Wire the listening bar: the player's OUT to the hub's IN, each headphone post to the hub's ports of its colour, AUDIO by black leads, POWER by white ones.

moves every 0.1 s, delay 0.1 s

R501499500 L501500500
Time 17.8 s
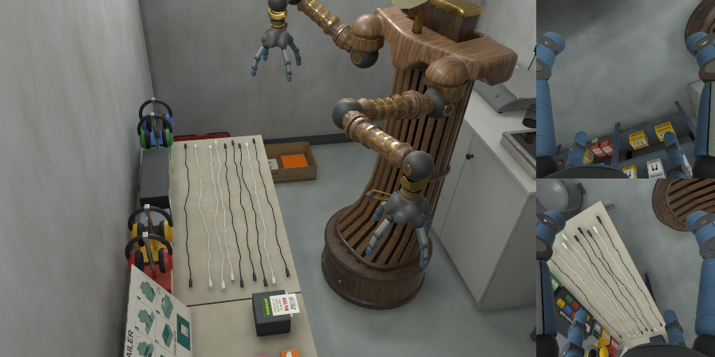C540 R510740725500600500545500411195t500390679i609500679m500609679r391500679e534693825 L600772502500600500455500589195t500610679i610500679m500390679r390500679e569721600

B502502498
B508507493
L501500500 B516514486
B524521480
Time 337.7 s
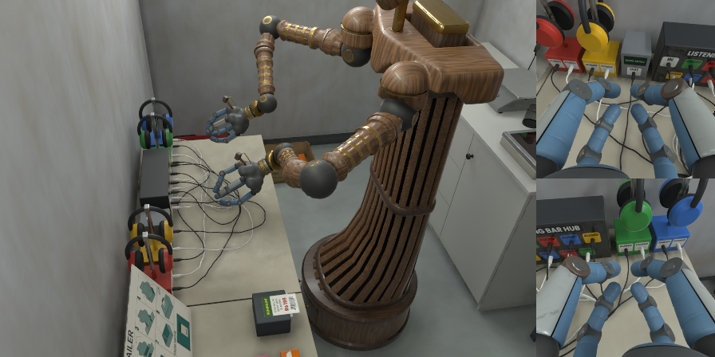C540 R439799688414551498535561572026t500477679i522500679m500523679r477500679e506719782 L456797584416549477448438558026t500522679i522500679m500477679r477500679e536716507

R481514528500498498500t500501500i499500500m500498500r502500500 L486505551499502502500t500499500i499500500m500502500r502500500
R481513527500498498500t500502499i496500498m500497499r504500498 L485504549500502502500
R481513526500497498500t500505498i493500497m500493497r508500497 L485504548500502502500
R481513525500497498500t500509495i487500493m500488493r513500493 L484505548500503502500
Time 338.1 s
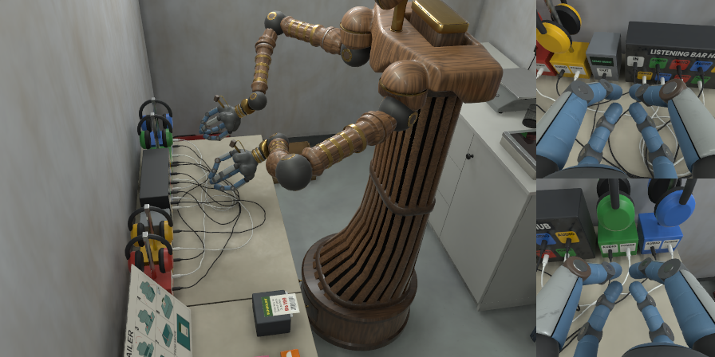C540 R431805699416554496535560572022t500479678i520500678m500521678r480500678e512716789 L450799604414547479451437560021t500520679i520500679m500480678r480500678e520725524

R480514526500498498500 L483506548
R479515525500498498500t500504498m500494497r506500497 L482506547500502501500
R478515524500498498500t500493505i511500506m500508506r490500506 L481507547500503502500
R478515522501498498500 L480509545500503502500
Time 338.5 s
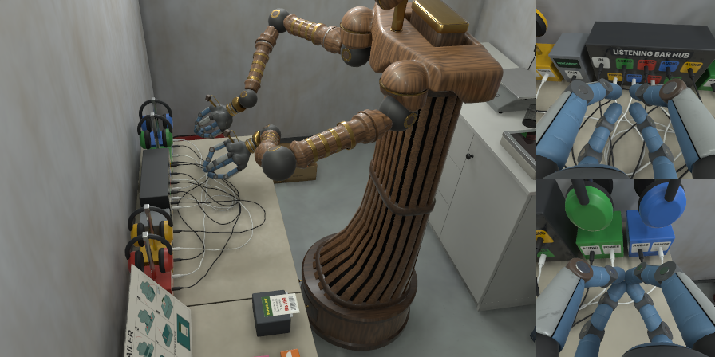C540 R420813712418556493534558574007t500486675i511500673m500513674r489500673e517714793 L441803629413545481454437562022t500521679i521500679m500479679r479500679e510731543

R478516519501498498500 L479510544500503502500
R476517516500498498500 L478513542
R474518511500498498500t500499500i501500500r498500500 L475518538500502502500
R473519505500498498500m500501500e487514486 L474525532500503502500
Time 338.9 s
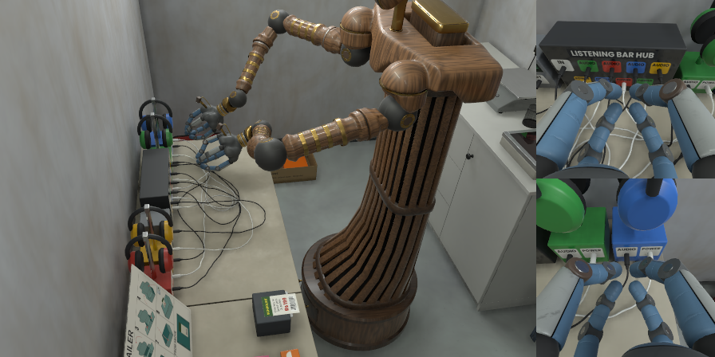C540 R409821720420559491533557575021t500479679i521500679m500520679r480500679e516716793 L431808648411543483457436564022t500521679i521500679m500479679r479500679e504737562

R474520497500498498500e483515482 L474533519500503502500
R477520491500498498500e482515479 L476538507500503501500
R485518492e487516484 L483533499
R493512496e493515490 L489520497
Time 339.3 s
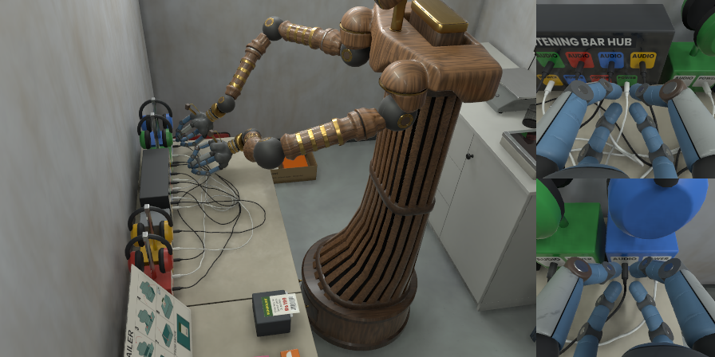C540 R399830719422561488533556576022t500479679i521500679m500521679r479500679e510721786 L421822657410541485460436566022t500521679i521500679m500479679r479500679e503745576

R499513499e496514494 L494518497
R499507500e497510495 L494511497
R500505499e497508495 L497507497
R500500499501500500500e498505496
